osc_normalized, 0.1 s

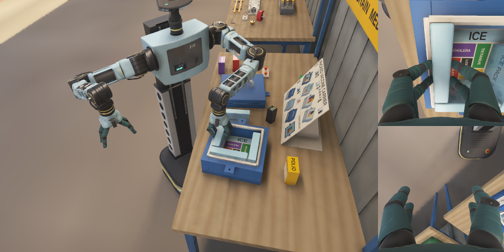R 307 -467 262, 0 0 -100, 0 100 0, 112, tips 19 -66 131, 19 66 131, -19 66 131, -19 -66 131. L 448 -45 127, 0 0 -100, 77 63 0, 31, tips 19 25 131, 19 -22 131, -19 -22 131, -19 25 131. Base. Camera 1110 -527 991, -64 32 -70, 52 85 -10

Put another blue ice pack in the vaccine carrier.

[0.000, 0.000, 0.000, 0.000, 0.000, 0.000, -1.00, 0.000, 0.000, 0.000, 0.000, 0.000, 0.000, 0.000, 0.000, 0.000, 0.000, 0.000, 0.000, -0.003, 0.009, 0.026, 0.000, 0.000, 0.000, 0.28, 0.000, 0.028, 0.001, 0.000, -0.034, 0.001, 0.000, -0.036, 0.000, 0.000, 0.031, 0.001, 0.000, 0.000, 0.000]
